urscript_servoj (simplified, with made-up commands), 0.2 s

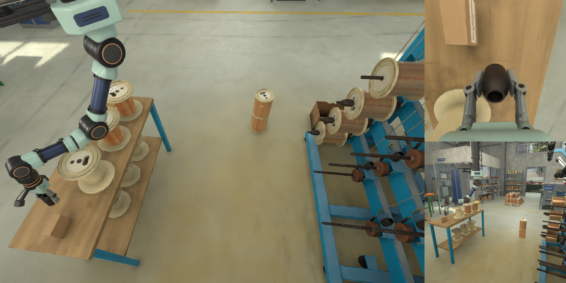R joints -11 30 73 7 -92 140, 541 131 95, 16 16 -97, 78 -63 3, 43. Torso joints 184. Base. Camera 83 861 1020, -30 -48 -82, -81 58 -5
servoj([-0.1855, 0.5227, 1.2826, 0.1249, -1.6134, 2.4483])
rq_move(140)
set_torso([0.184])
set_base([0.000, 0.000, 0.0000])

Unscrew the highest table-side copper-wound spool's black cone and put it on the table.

servoj([-0.1889, 0.6216, 1.0314, 0.0528, -1.5572, 2.4792])
rq_move(166)
set_base([0.000, 0.000, 0.0001])
